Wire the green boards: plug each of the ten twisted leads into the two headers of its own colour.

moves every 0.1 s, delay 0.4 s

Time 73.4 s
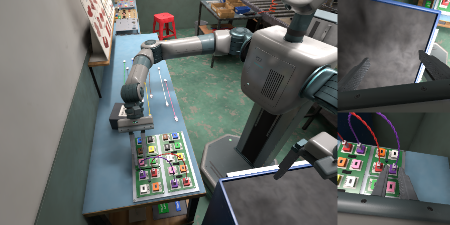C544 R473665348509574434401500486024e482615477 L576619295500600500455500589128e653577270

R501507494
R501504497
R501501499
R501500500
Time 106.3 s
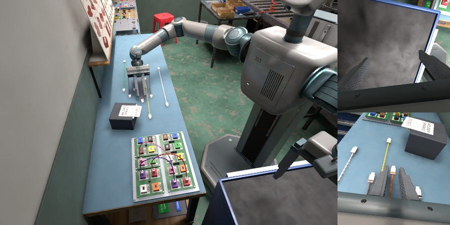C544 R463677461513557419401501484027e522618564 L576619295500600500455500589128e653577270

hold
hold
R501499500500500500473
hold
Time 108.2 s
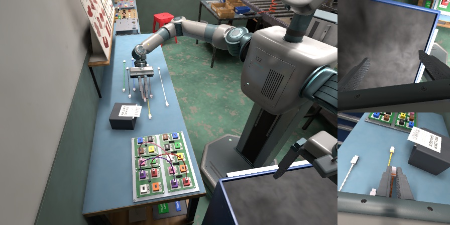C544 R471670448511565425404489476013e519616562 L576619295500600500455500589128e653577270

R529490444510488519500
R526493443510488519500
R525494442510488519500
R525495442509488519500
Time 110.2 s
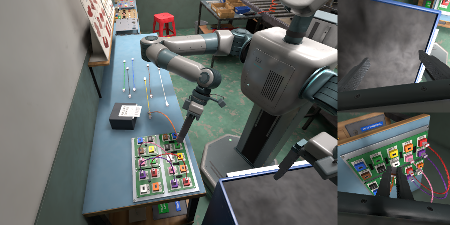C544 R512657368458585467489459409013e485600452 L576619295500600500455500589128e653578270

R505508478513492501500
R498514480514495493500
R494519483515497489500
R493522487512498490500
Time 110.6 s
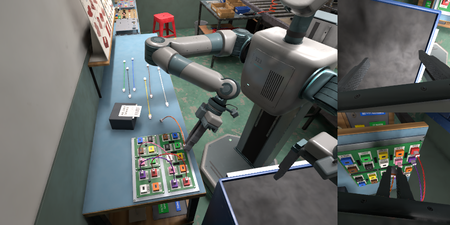C544 R517656358447579471509471405013e493594434 L576619295500600500455500589128e653578270

R493522491508498493500
R495519495504499496500
R496514498
R498507500
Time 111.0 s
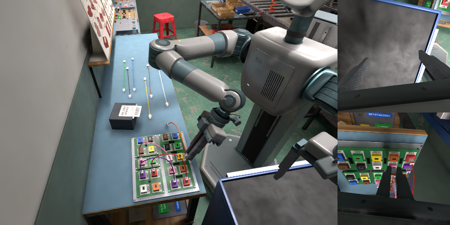C544 R516661351454587482513487402013e495595429 L576619295500600500455500589128e652578270

hold
hold
hold
hold
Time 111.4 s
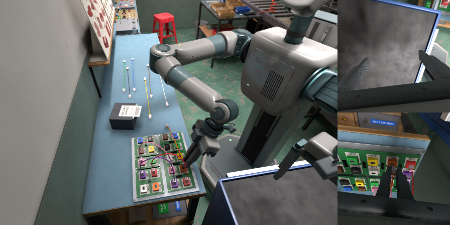C544 R514668348459590486513491401013e495599428 L576619295500600500455500589128e653578270

hold
R500499503
hold
hold
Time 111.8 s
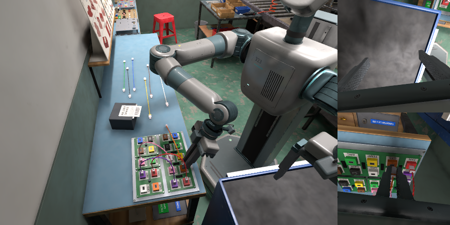C544 R514668348459590486513491401013e495599428 L576619295500600500455500589128e653578270

hold
hold
R500502501
R500505501
R500507501
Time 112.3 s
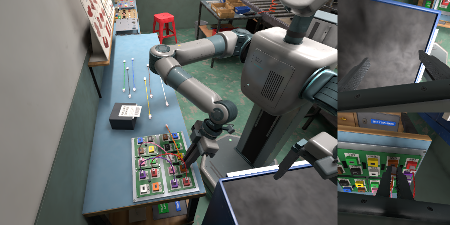C544 R514668349459590486513491401013e495599429 L576619295500600500455500589128e653578270

R500507502
R498505504500500499500
R497503506500500500500
R497503506502500504500
R498503505504500510500
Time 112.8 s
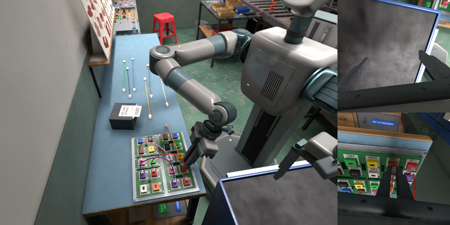C544 R514670349459590486513491401013e495600429 L576619295500600500455500589128e653578270

R499502503506500514500
R500502502506500515500
R499504502
R499506501
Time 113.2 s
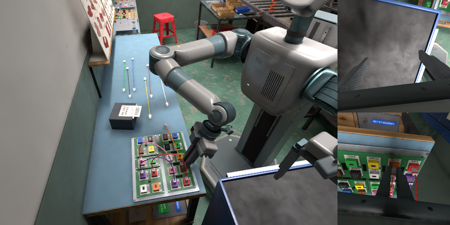C544 R514671350456589487514492401013e495600428 L576619295500600500455500589128e653578270

R499507501
R499507500
hold
hold
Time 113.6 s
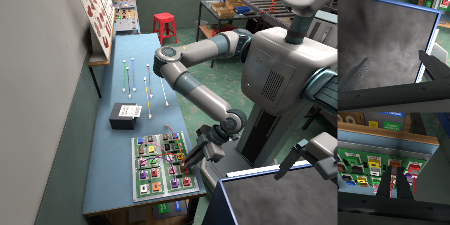C544 R514671349445583491515499401013e499598421 L576619295500600500455500589128e652578270

hold
hold
R498507501
R498511501500500499500
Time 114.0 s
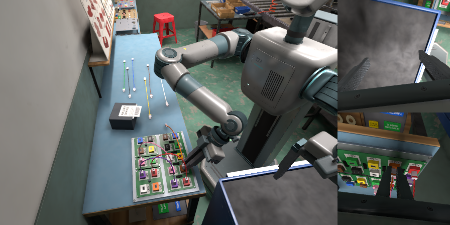C544 R514672349444583492514500401013e500599420 L576619295500600500455500589128e652578270

R498512501
hold
R498508501501500498500
R499504501501500499500
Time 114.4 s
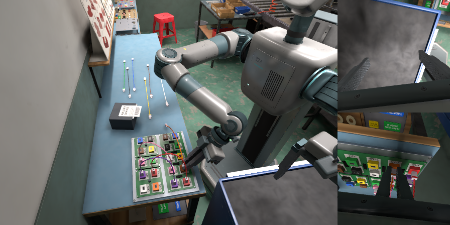C544 R514673349444582492514500401013e500599420 L576619295500600500455500589128e652578270

R500501501
R500499502500500500500
R500498502
hold
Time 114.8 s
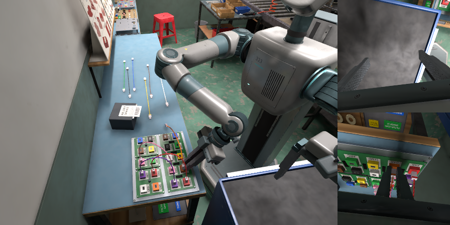C544 R514673349443582492514500401013e500599419 L576619295500600500455500589128e652578270

hold
R500498501500500500511
hold
hold
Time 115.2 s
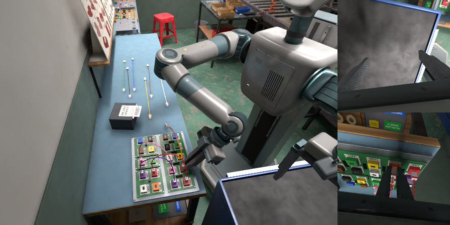C544 R514673349444582492514500401013e500599420 L576619294500600500455500589128e652578270

R501499501
R502498501
R504494502
R508487505499501499503e502485499
R513477511499503498500e503469501
R516467521498507496500e503456505
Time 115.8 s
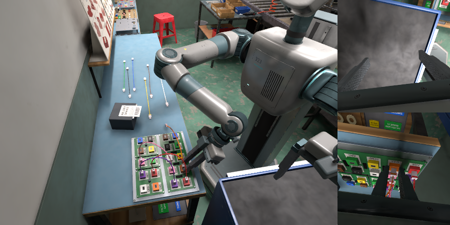C544 R514672349444582492514500401024e500599420 L576619295500600500455500589128e653578270

R516459532497512494500e500451514
R513456540496517491500e494456524
R510458544496520489500e492455532
R504466543496521488500e489464536
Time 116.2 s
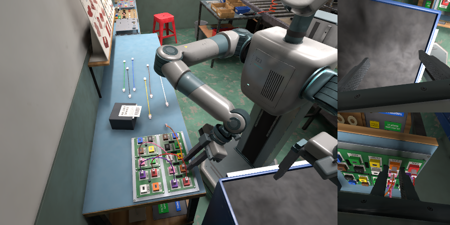C544 R517667351445583492512499401027e501590420 L576619295500600500455500589128e653577270

R497476539495521488500
R491486534495521488500
R485494530495521488500
R483498529496521488500
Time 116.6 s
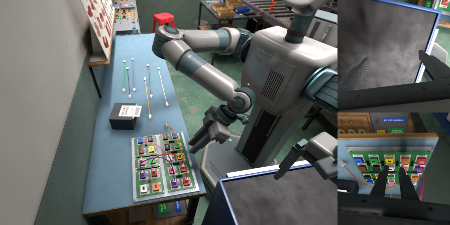C544 R521654364452588498493494400027e499574429 L576619295500600500455500589128e653577270

R482500528496521488500
R482500528495521488500
R481499528495521489500
R481500528495521489500
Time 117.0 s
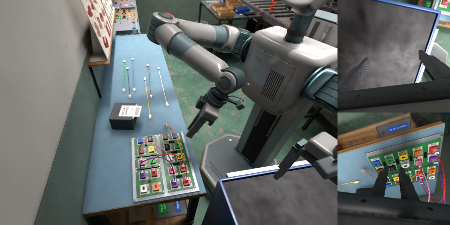C544 R518649375465593502468490406027e493574444 L576619295500600500455500589128e653577270

R481500528495521489500
R481501528495521488500
R481503529495521488500
R480508533495521489500e492516552
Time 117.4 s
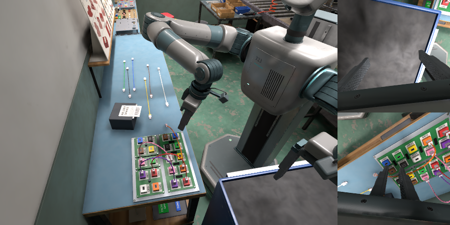C544 R512649384479598504445491417027e487578459 L576619295500600500455500589128e653577270

R478514537495521489500e493525556
R477520541495521489500e495532561
R475526545495520489500
R477530542496519490500
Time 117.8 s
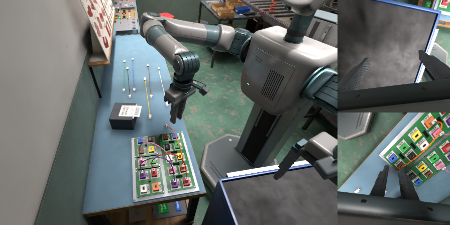C544 R506650393493600501425496434027e484583476 L576619295500600500455500589128e653577270

R481532536497515491500
R488530525498511494500
R494525515
R498517506499503499500
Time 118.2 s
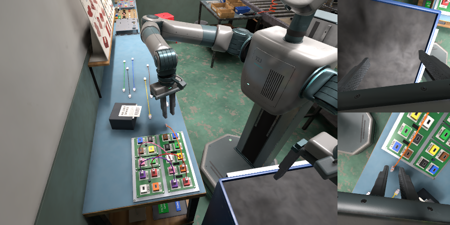C544 R498657407506600495411503454027e483594498 L576619295500600500455500589128e653577270

hold
hold
hold
hold
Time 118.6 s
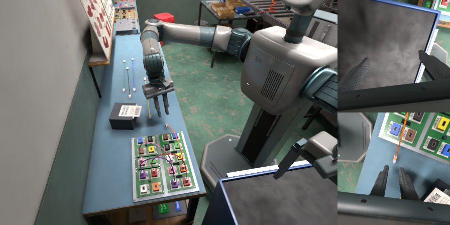C544 R494667415512599491407508465027e485601506 L576619295500600500455500589128e653577270

R502502498
R504506493501500500500
R508511487502500500500
R510515483503500501500
R509517485
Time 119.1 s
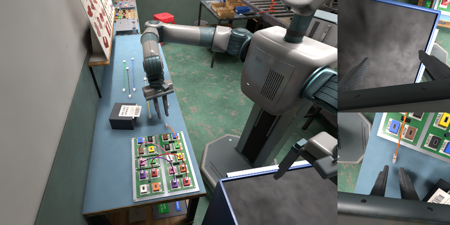C544 R494669415512599491406508466027e485601507 L576619295500600500455500589128e653577270

R507516489
R504512495501500500500
R503508498
hold
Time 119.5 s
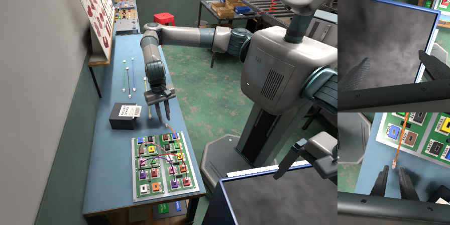C544 R496673410512599494406509466027e483603499 L576619295500600500455500589128e653577270

hold
hold
R500500501499500500473
hold
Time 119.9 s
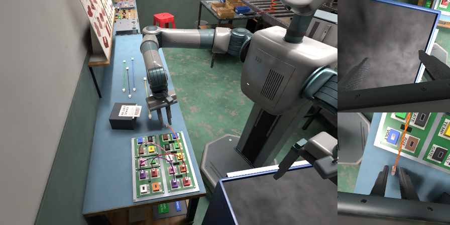C544 R497677408512599495406509466027e483605497 L576619295500600500455500589128e653577270

hold
R501499501
hold
hold
R500494501e500495498
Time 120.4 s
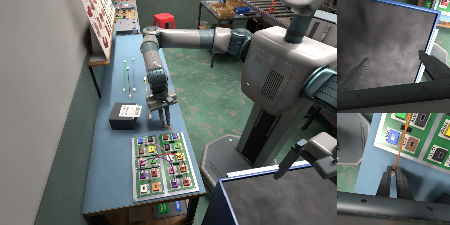C544 R497677408512599494406509466008e483606497 L576619295500600500455500589128e653577270

R500489499e500491497 Le498499500
R498480491497501500500
R496475480494501500500
R493470464490502500500
R491470452486502500500
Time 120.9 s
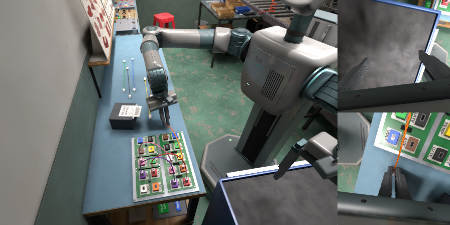C544 R497676408512599494406509466008e483604497 L576619295500600500455500589128e653577270

R490470448483503500500
R490470452480503501500
R492469462478504501500
R494467472477504500500
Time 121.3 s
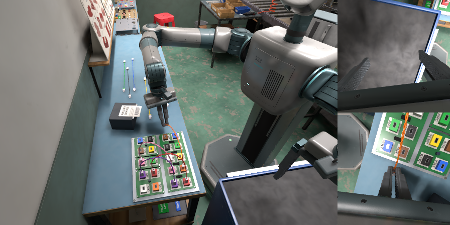C544 R495667398512598485406506467008e482601493 L576619295500600500455500589128e653577270

R495466479476504500500
R495466481476504500500
R496466481476504500500e503509525
R496467481476504500500
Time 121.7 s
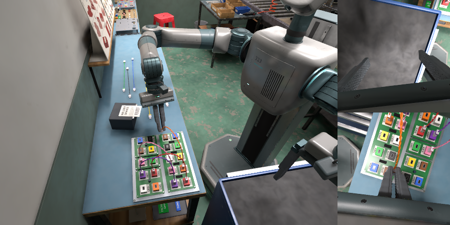C544 R491657383509592462404497471008e482602494 L576619295500600500455500589128e653577270

R496470479477504500500
R496475476478503500500
R497489469482503500500
R498502461486502500500
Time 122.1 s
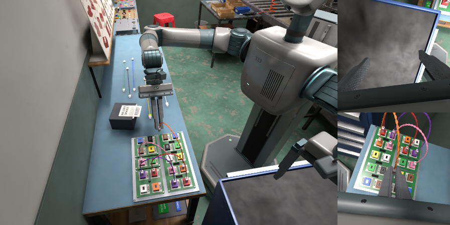C544 R490646377506578438403490477008e484605503 L576619295500600500455500589128e653577270

R499518452491502500500
R500528447494501500500
R500533444496501500500
R500535444496501501500e500526449
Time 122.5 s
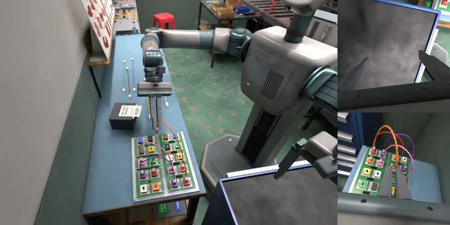C544 R488640366504562422403485483008e484611503 L576619295500600500455500589128e653577270

R500535445496501501500e503527449
R500535450496501501500e505526454
R500534460
R500531472
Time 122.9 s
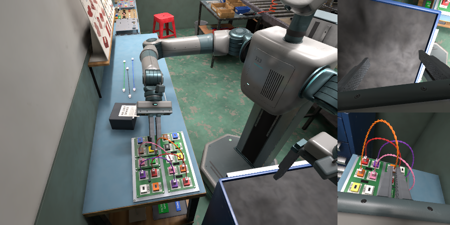C544 R487651348503558418402484485008e483621487 L576619295500600500455500589128e653577270

R500523485
R501516494499501500500
R501509499
hold
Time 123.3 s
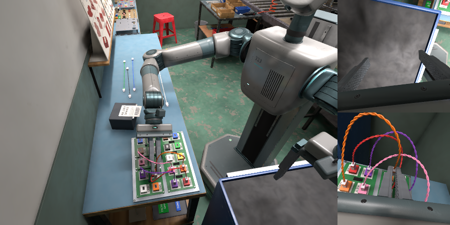C544 R487662333502555417402483486008e484628474 L576619295500600500455500589128e653577270

hold
hold
hold
R501503500
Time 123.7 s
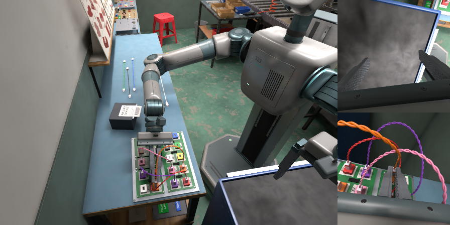C544 R487666331502554416402483487008e485632473 L576619295500600500455500589128e653577270

R501506500
R501509499
R501508500501499500500
R501507502
R502505504
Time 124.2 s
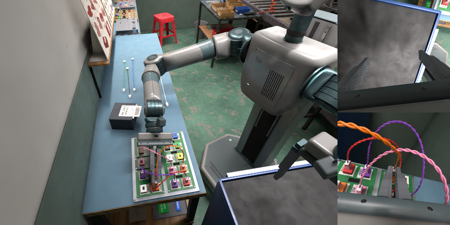C544 R487667331502554416402483487008e485632473 L576619295500600500455500589128e653577270

R502505505504500496500
R501505504508500491500
R500505502511500488500
R499506501511500488500
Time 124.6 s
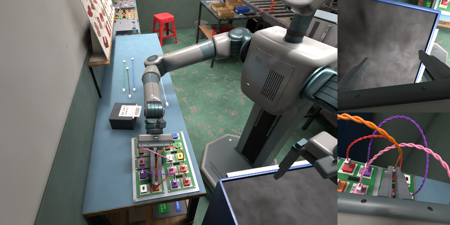C544 R487669331502554416402483486008e485633473 L576619295500600500455500589128e653577270

R500507500509501491500
R500509499
R500511499
R500512499
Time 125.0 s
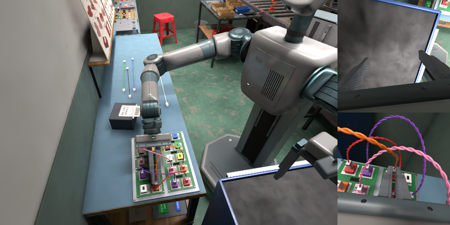C544 R487669331509560421401495485008e485630470 L576619295500600500455500589128e653577270

hold
hold
R500509501
R500507501
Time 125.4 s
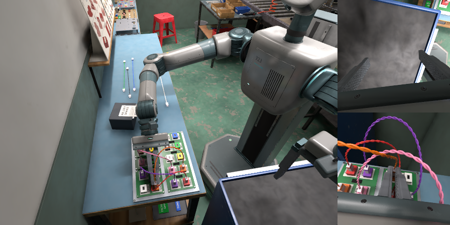C544 R487669331511562422401500486008e485629468 L576619295500600500455500589128e653577270

R500509499
R500511496
R501513498
R502514500
R502515499
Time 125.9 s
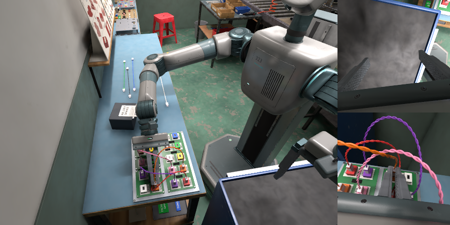C544 R486669331511562423401500486008e485629468 L576619295500600500455500589128e653577270

R501515498
hold
hold
hold
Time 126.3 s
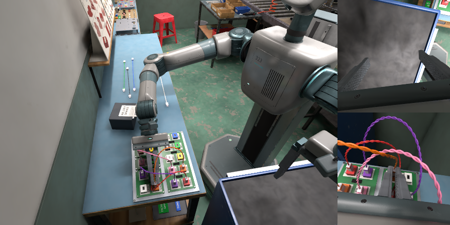C544 R486669331511562422401499486008e485629468 L576619295500600500455500589128e653577270

R501508499502500500500
R500501500501500501500e499495499
R501498501498500504500
R502495502495500508500
R502494501492500512500
R502493501491500512500
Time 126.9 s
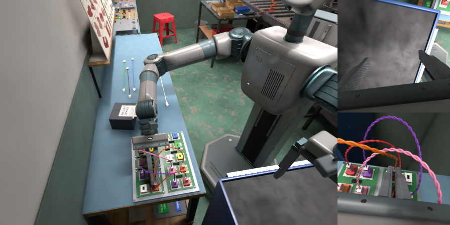C544 R486669331511562422401500486008e485629468 L576619295500600500455500589128e653577270

R502495501493500509500
R501497501
hold
hold
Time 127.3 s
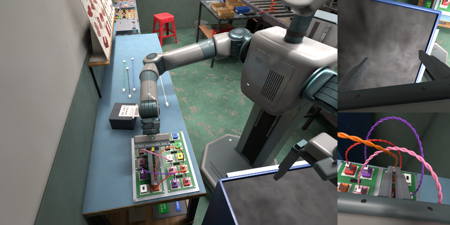C544 R487668330505558419402489486008e484629471 L576619294500600500455500589128e653577270

hold
R501501501499500500500
R501504501
R501507501
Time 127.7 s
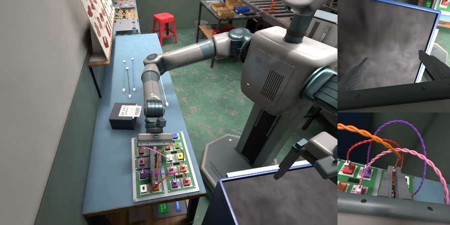C544 R487667330502555416402483487008e485631472 L576619295500600500455500589128e653577270

R501507501
R502506503
R503504505501500499500
R503504505504500495500
R502504504508500491500
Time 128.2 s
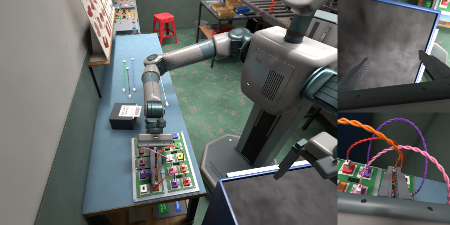C544 R487668330502554416402483487008e485632472 L576619295500600500455500589128e653577270

R500504502510500488500
R500505501511500488500
R500506500508500491500
R501508499506500495500
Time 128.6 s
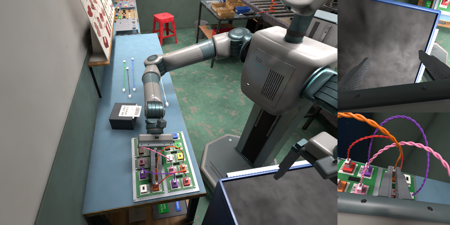C544 R487669331503555417402485487008e485631472 L576619295500600500455500589128e653577270

R501510499
R501511499
hold
hold
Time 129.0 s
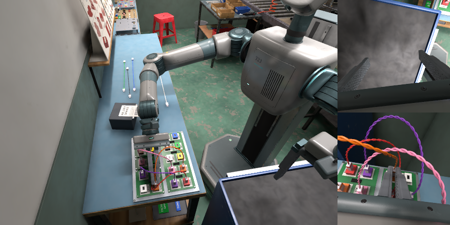C544 R487669331510561422401499486008e484628469 L576619295500600500455500589128e653577270

R501508501
R500506503
R500507500
R500510497
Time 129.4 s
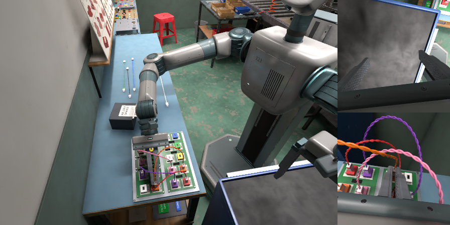C544 R486669331511562422401500486008e485628468 L576619295500600500455500589128e653577270

R501512499
R502513501
R502514500
R501514499
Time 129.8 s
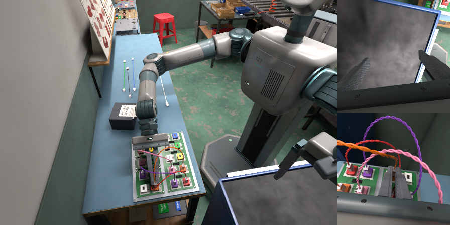C544 R486669331511562423401500486008e484628468 L576619295500600500455500589128e653577270

hold
hold
hold
R500506500502500500500e500497496
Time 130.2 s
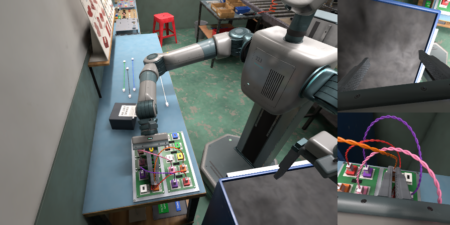C544 R486669331511561422401500486008e485629468 L576619295500600500455500589128e653577270

R500500501501500501500
R501496502498500504500
R503494502494500508500
R503492501491500512500
R503493500491500512500
R502495500493500509500
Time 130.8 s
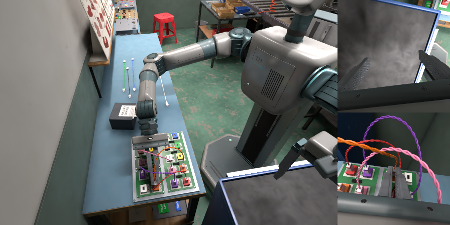C544 R486669331511562422401500486008e484628469 L576619295500600500455500589128e653577270

hold
hold
hold
hold
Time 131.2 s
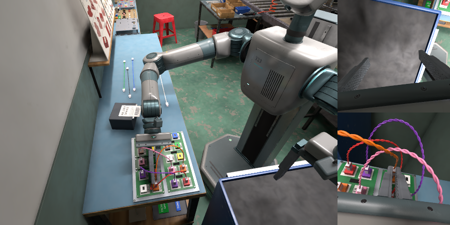C544 R487667330504556417402486486008e484630472 L576619295500600500455500589128e653577270

R500502503
R499506504
R499508504501500500500
R500508503
R502506504
